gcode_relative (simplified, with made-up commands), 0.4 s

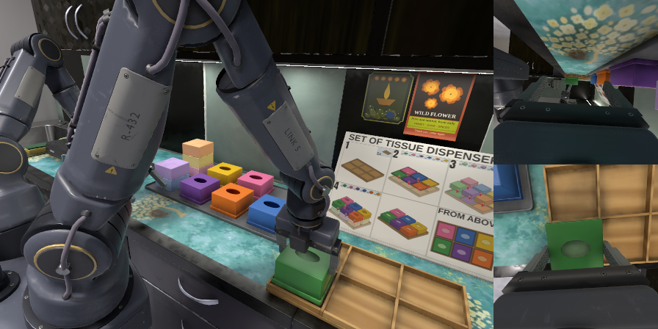R 378 -427 79, 31 1 -95, 2 -100 0, 100. L 384 104 70, 2 -88 -47, 100 2 0, 110. Base. Camera -81 -565 462, 78 51 -36, 55 -83 3

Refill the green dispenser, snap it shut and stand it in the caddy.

T1 G91 G1 X-0.7 Y-0.3 Z-14.2 A0.0 B0.0 C0.0 S86.0
